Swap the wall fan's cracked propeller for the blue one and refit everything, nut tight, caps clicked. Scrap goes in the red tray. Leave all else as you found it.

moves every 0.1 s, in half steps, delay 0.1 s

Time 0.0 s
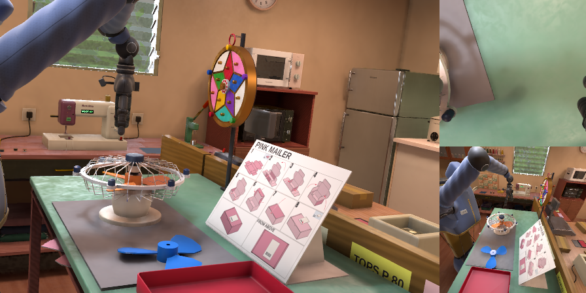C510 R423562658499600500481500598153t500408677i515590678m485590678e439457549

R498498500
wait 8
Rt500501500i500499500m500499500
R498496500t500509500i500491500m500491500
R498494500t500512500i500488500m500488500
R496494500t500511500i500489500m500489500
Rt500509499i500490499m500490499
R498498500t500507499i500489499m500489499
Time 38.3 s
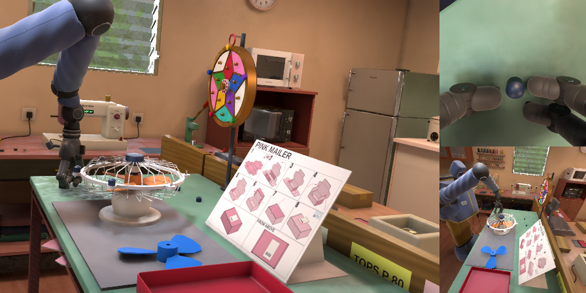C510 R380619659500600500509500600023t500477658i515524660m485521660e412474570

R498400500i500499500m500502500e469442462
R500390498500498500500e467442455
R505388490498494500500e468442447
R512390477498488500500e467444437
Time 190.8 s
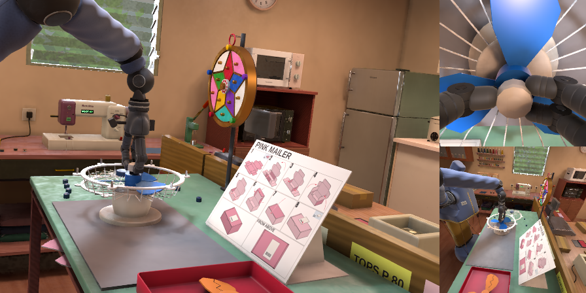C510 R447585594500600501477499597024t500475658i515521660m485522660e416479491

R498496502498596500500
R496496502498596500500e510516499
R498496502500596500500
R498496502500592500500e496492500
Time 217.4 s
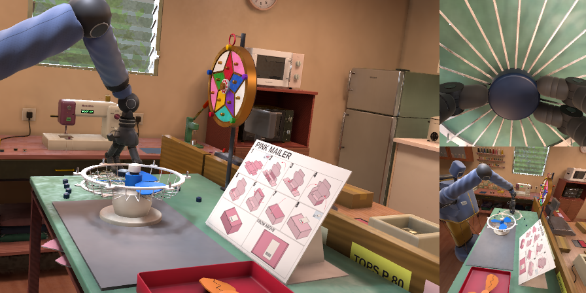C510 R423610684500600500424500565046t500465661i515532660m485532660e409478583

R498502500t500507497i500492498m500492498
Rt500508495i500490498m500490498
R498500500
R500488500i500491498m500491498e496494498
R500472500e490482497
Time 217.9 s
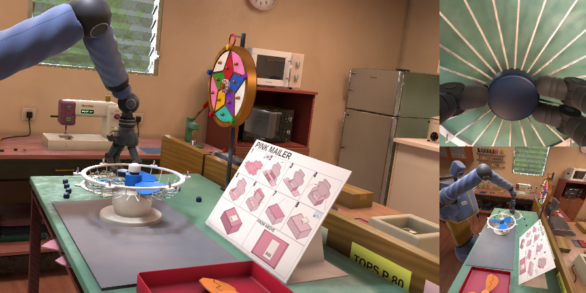C510 R422610684500600500424500565043t500465659i515531660m485531660e409478583

R498440500e483468491
R496410500e475456486
R498390498e467450483
R498384496e463448481
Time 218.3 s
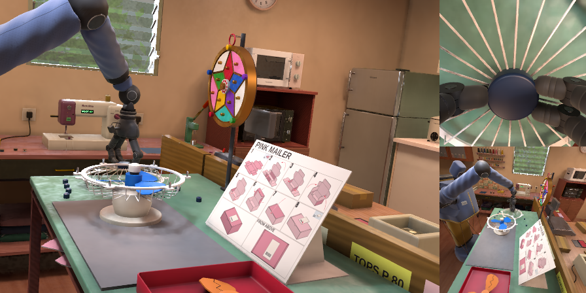C510 R423597684500600500424500565043t500465659i515531661m485531660e404469580

R503388484e464446475
R508394473e468448466
R514404451500502500500e476452450
R517418431e485456437
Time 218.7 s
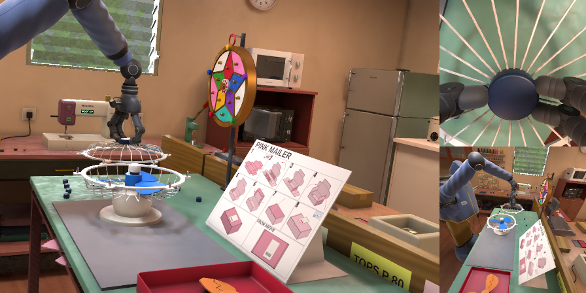C510 R424577681500600500424500565043t500465659i515531661m485531660e398460574

R522438415e494464423
R525458404500502500500e500472418
R528478398e504482414
R528484396498502500500e506488414
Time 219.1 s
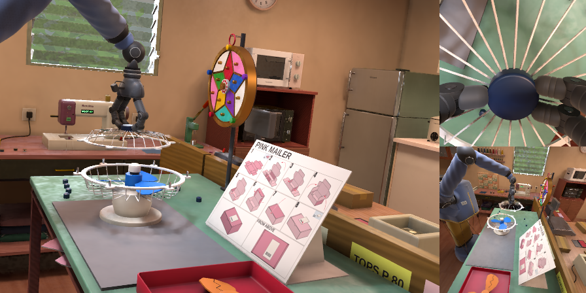C510 R429564661500600501425499566043t500465659i515531661m485531660e396450552

R528490396e506492416
R526492398498502500500e504492416
R526492398e500494418
R526490398498502500500e496496417
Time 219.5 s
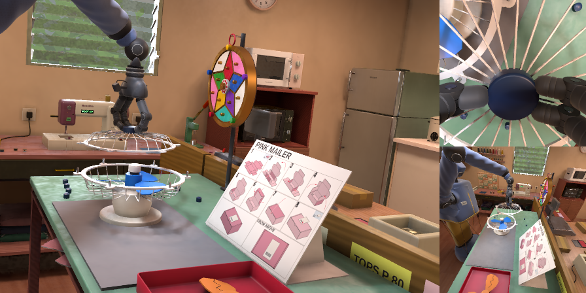C510 R435563639500600501426500567043t500465659i515531661m485531660e397449532

R528490398e494496419
R528492398498502500500e492498421
R526494398e490500423
R526494400498502500500e490502425
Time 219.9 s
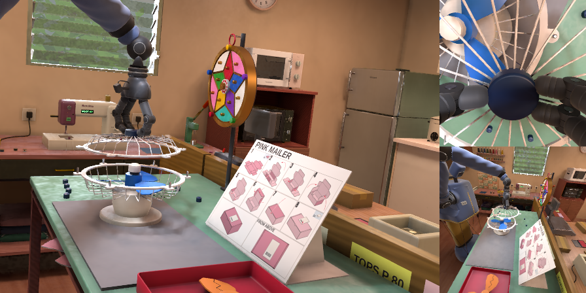C510 R441562616500600501426500568043t500465659i515531661m485531660e395448514

R525498406e491504431
R522504417e493506439
R514508441498502500500e497508460
R506510468e504508478
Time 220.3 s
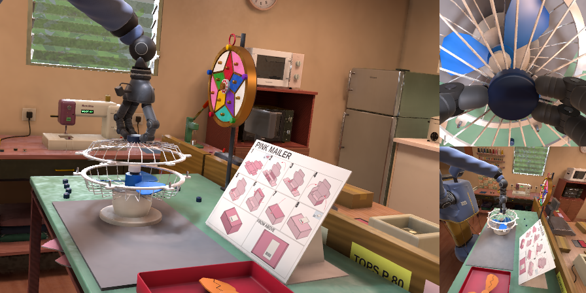C510 R447564597500600501427499568043t500465659i515531661m485530660e393449501

R501504490e505506492
R498498500e502502500
Re502500502
hold
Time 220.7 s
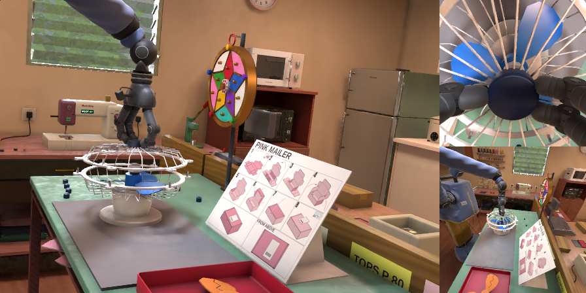C510 R448565594500600500427500569043t500465659i515531661m485530660e393450500

R498496502
R496504504
R494512506
R494522506
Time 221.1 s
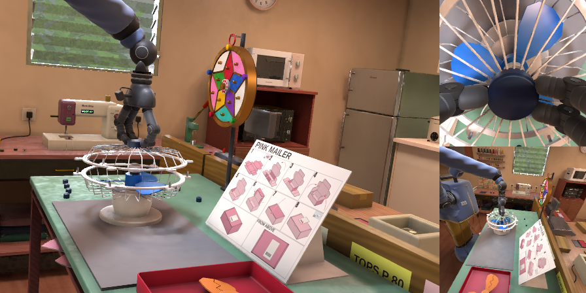C510 R447566594500600500428500569043t500465659i515531661m485530660e394450500

R496524504
R498520502
R498514502e508510499
R496510502e506508498
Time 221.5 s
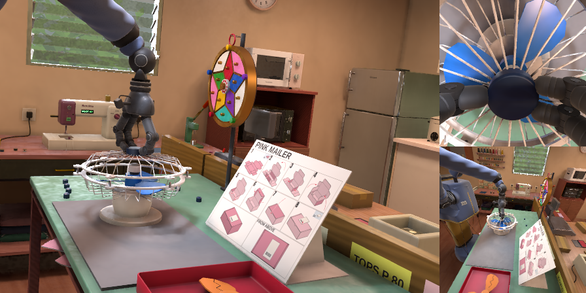C510 R447572594500600500427500569043t500465659i515531661m485531660e397453500

R496508502e508508499
R498508502e508508499
R498508502e508508501
Re506506500
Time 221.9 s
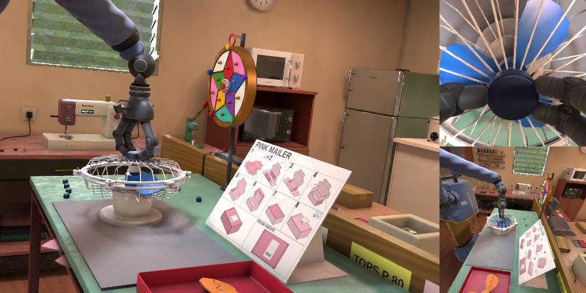C510 R447575594500600500427500569043t500465659i515531661m485530660e398454500

hold
hold
R498498502t500505498i500496498m500496498
Rt500500501i500499500m500499500
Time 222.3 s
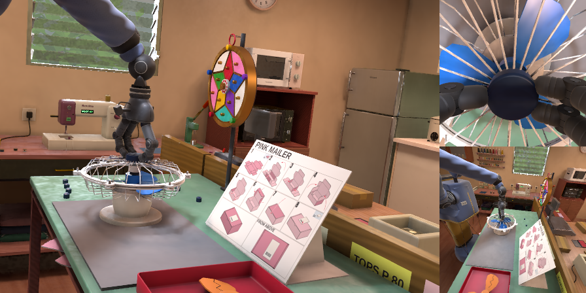C510 R447576594499600500427499569043t500465659i515530661m485530660e398454500

Rt500499502i500502500m500502500
Rt500497504i500503500m500503500
Rt500498505i500503500m500503500
Rt500498505
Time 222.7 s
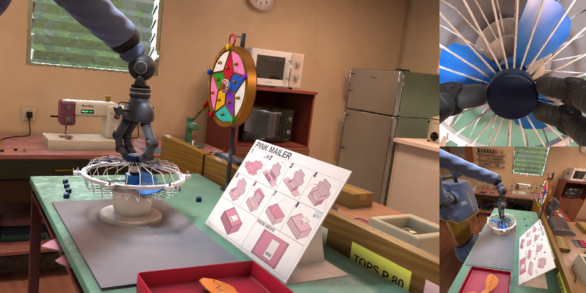C510 R447576594500600500427500569047t500463662i515532661m485532660e398454500

Rt500496504
Rt500495503i500501500m500501500
Rt500497501
Rt500496500
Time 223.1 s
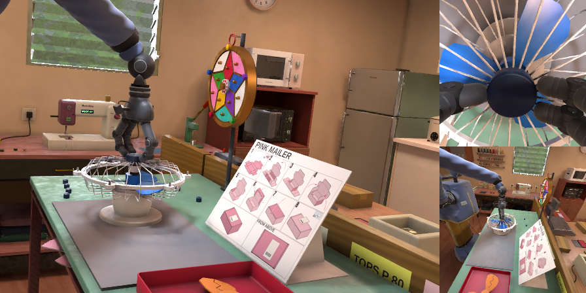C510 R447575595500600500427501569050t500462664i515534661m485534660e398454500

Rt500500497
Rt500497499
Rt500497499
R496498502t500498499
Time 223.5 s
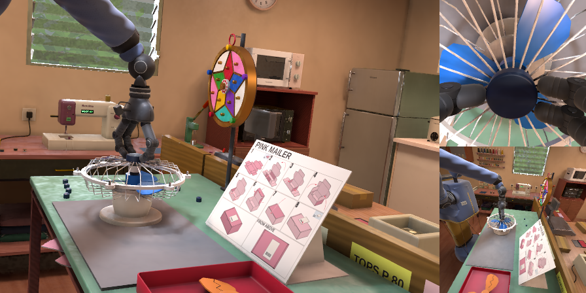C510 R447576594500600500427500569051t500461662i515534661m485534660e398454500

R496496502
hold
Rt500502501i500503503m500503503
R498496502t500503500
Ri500502502
hold
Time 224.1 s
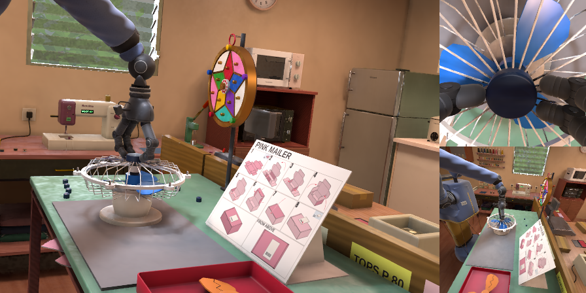C510 R447575594500600500428500569053t500461662i515537663m485537663e398454500

hold
Rt500501499
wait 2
R496484502t500500501
R494468504t500500501
R485448513500496500500e478476504
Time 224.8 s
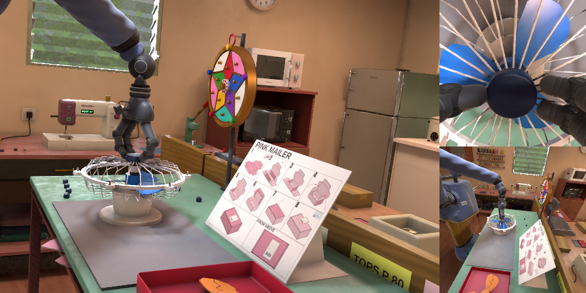C510 R447575594500600500428500569053t500462661i515537663m485537663e398454500

R470440526500490500500t500504497i500496497m500495497e471470512
R445456544500484500500t500512497i500488497m500487497e478474520
R425482561500478500500i500488497e490484529
R417504568500474500500i500490499m500491499e499490538
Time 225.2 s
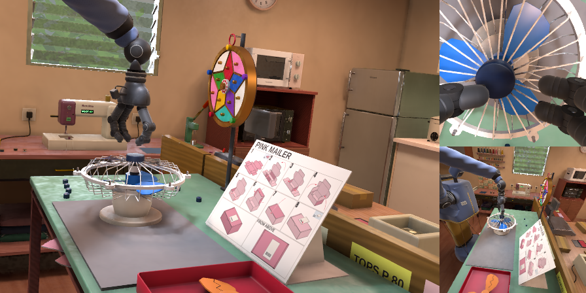C510 R439564601500600500422500562039t500469659i515531661m485530661e392447504

R415514568500474500500i500494499m500494499e503494540
R413516568500474500500t500505500i500495500m500494500e505496542
R413518568500474502500t500502499i500500499m500499499e507500547
R415520568502474502500t500505497i500497498m500497498e508500551
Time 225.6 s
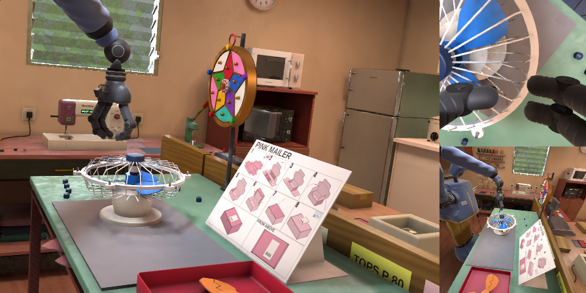C510 R421567615501600499411501546024t500476659i515522660m485522660e391445515

R417520568502474502500t500499500i500499500m500499500
R417520568502474500500t500502499i500496499m500496499
R417526568500474500500t500501501i500499501m500499501
R419536564500476502500t500503499i500498499m500498499e509508567
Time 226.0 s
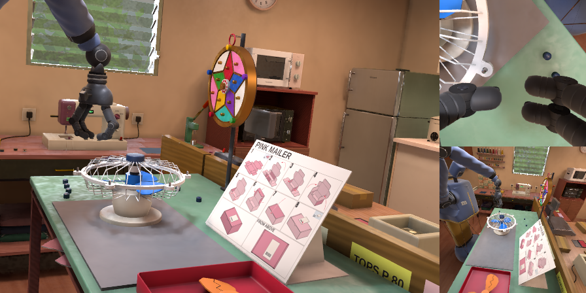C510 R404572630501600500404501528020t500477657i515520659m485519659e392444528

R425550561502476502500t500501501i500500501m500501501e515516569
R436566551502480502500t500502500i500498500m500498500e525526568
R447580542502484502500t500499501i500500501m500501501e533536569
R462592531502488500500e539544565
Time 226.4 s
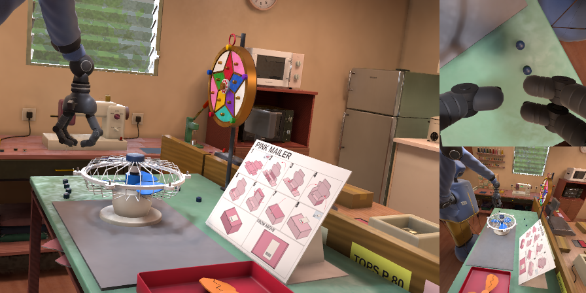C510 R390582641500600499401500514018t500479658i515519659m485519660e394446540

R474600520502492500500t500499501e542550559
R485598509e542554549
R494588504e541552539
R498564502e530540526
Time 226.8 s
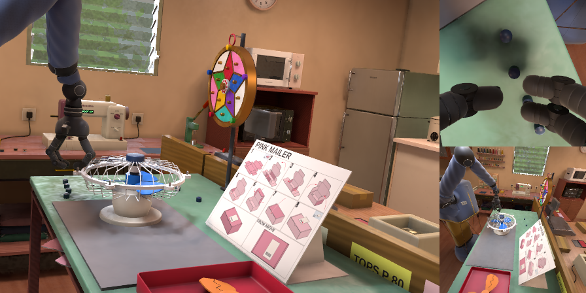C510 R385603645500600499400500508019t500479659i515519660m485520660e402456554

R498538502
R498516500
hold
hold
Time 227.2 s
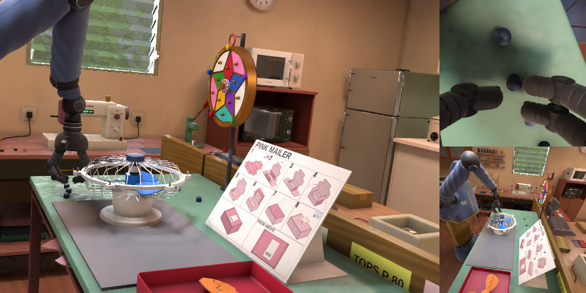C510 R385613645500600500400500508019t500479659i515519660m485520660e406462558

R498498502
R498500502
R500510502
R500520500
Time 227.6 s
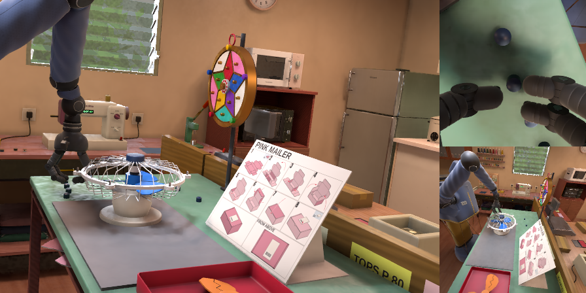C510 R385613645500600500400500508019t500479659i515519660m485520660e406462558

R500530500
R498536502
R498530502
R498518502
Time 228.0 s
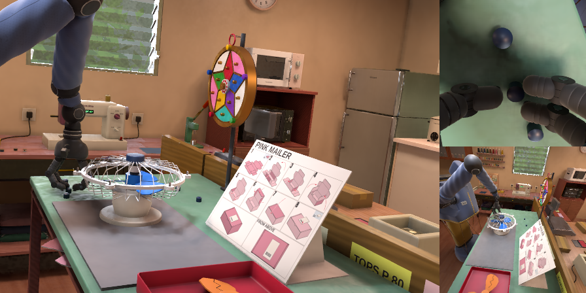C510 R385620645500600500400500508019t500479659i515519660m485520660e409466561

R498506500
hold
hold
Rt500505500i500496500m500496500
Rt500506500i500495500m500495500
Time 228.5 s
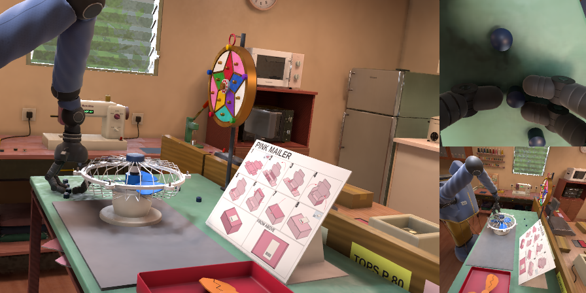C510 R385622645500600500400500508019t500479659i515519660m485520660e410468562

Rm500495500
Rt500504500i500495500m500495500
Rt500498500i500499500m500499500
Rt500500499i500499499m500499499
R498500502t500502497i500498498m500498498
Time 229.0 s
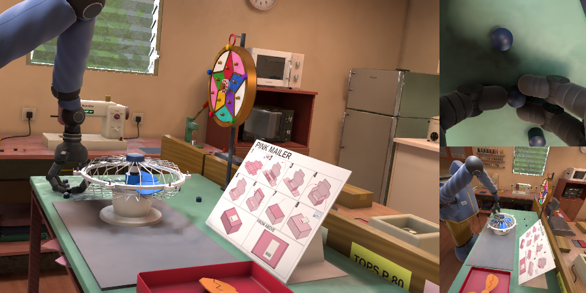C510 R385622645500600500400500508009t500483659i515514660m485515661e410468562

Rt500505497m500497498
hold
Ri500497499m500497499
Rm500496499
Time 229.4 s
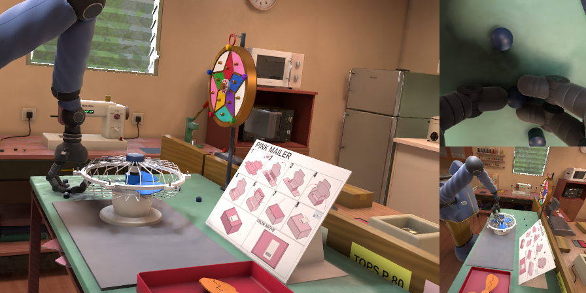C510 R385622645500600500400500508008t500484658i515514659m485515660e410468562

hold
Ri500497499
R498496502t500504499
R498486502
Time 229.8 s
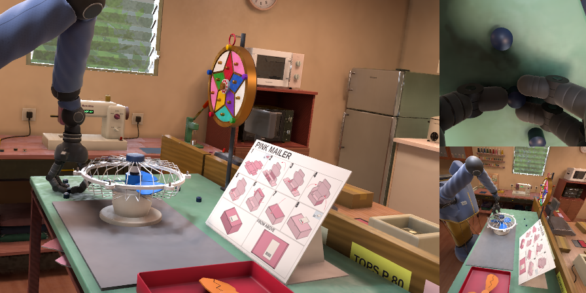C510 R385622645500600500400500508008t500484658i515514659m485514660e410468562

R498470502i500497499e487480489
R498442500e476464476
R496418500e471454462
R500400496e466448451
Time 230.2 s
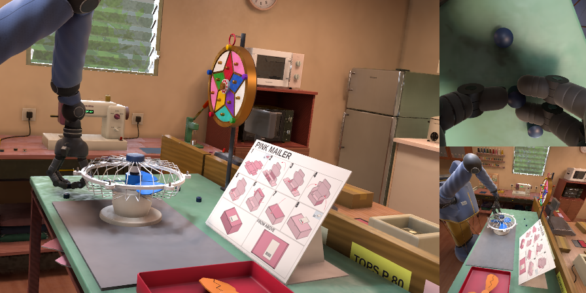C510 R385613645500600500400500508007t500484658i515514660m485514660e405460557

R505396492e464448443
R512398479498498500500e465450435
R519404465e466456423
R530414448500496500500e471462412
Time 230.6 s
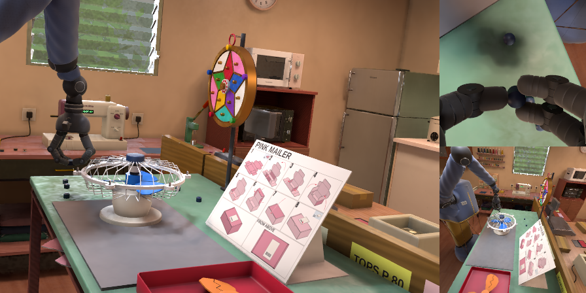C510 R386594643500600500400500507007t500484658i515514660m485514660e399452547

R539430435e475472406
R546448423498496500500e481482406
R548466415498496502500e485492409
R551476414498496500500e487496409
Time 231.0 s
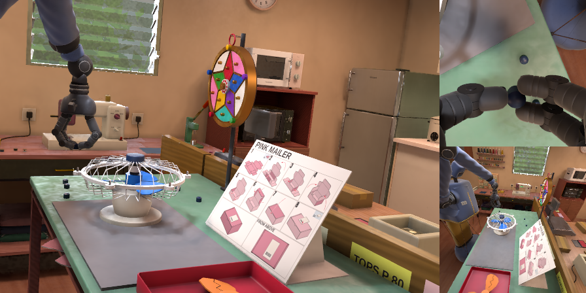C510 R396578627500600501400500504007t500484658i515514660m485514660e392445521

R553480412498496500500e486500413
R553484410498494500500e486502415
R551484410e484504417
R551484410498496498500e482506420
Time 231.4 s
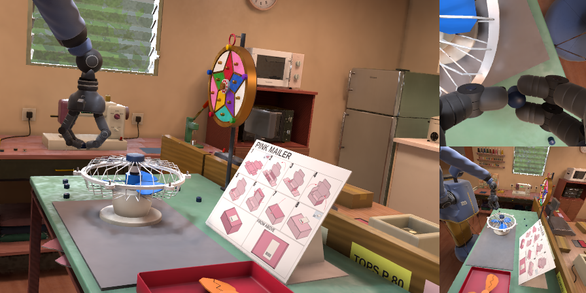C510 R406575610499600501400499501007t500484658i515514660m485514660e390445507

R551484412498494498500e484512423
R551484412e502534416
R553484410496496500500e508542414
R555486410496496500500e515552413
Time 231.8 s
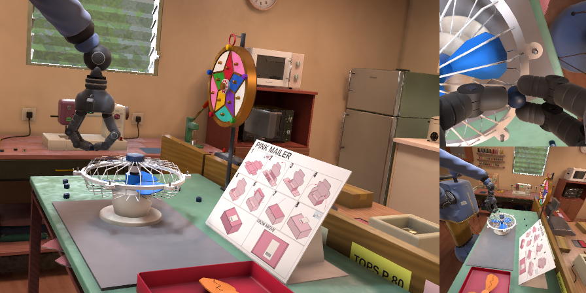C510 R419572588499600501400500497007t500484658i515514660m485514660e387451483

R553486412498496498500e504544420
R553494410498496498500i500496499m500496498e493532431
R549502411496494498500e486524443
R544522423e495528454
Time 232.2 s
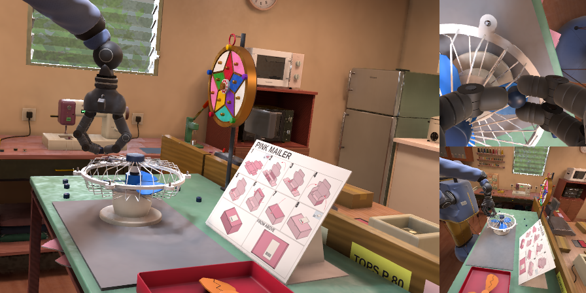C510 R430570568499600501400499494007t500484658i515513660m485514660e386459467

R537538441498498498500e505530464
R523540466498498500500
R507532488
R500516500498500498500
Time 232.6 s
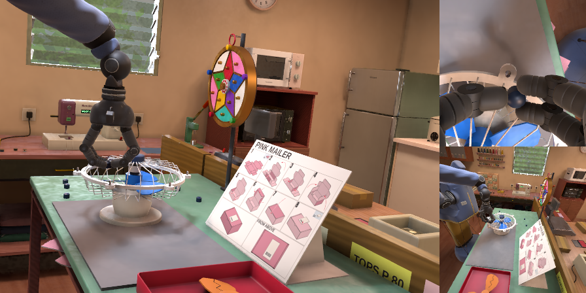C510 R437577557499600501400499492007t500484658i515513660m485514660e387463462

hold
R496498502
hold
R500498502
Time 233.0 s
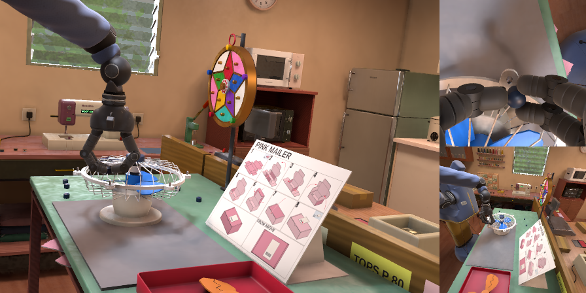C510 R437579556500600500400500492007t500484658i515513660m485514660e388464462

R506504498
R510514495
R508522495
R502524498
